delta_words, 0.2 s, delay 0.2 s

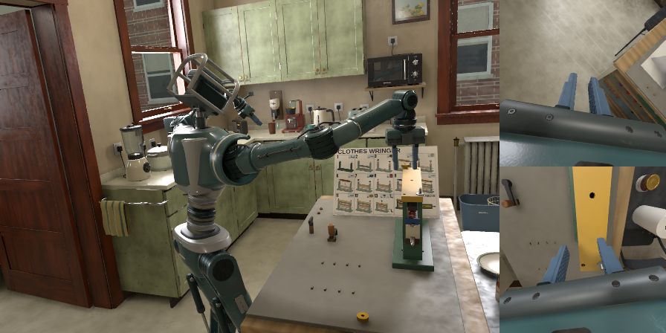R 465 342 1243, 1 100 1, 98 -1 -19, 46. L 22 268 2100, 62 76 20, 30 1 -96, 20. Base. Camera 655, -2 23 97, 100 10 0

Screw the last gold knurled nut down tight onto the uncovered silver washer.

R away 2 tipaway 0 L down 1 away 1 tipaway 0 B492493441
